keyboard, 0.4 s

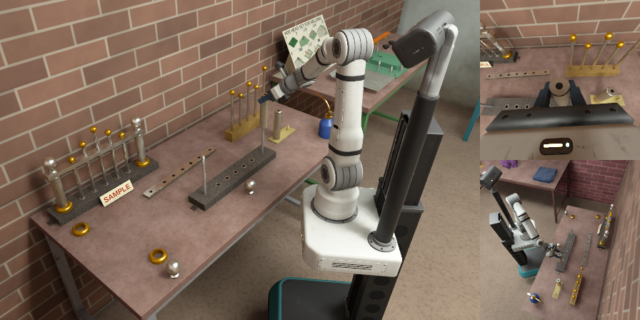R 109 771 1510, -63 64 44, 57 0 82, 35. Base. Camera 1864, 1 58 81, 100 -1 0

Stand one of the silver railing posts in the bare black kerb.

> f59 x35
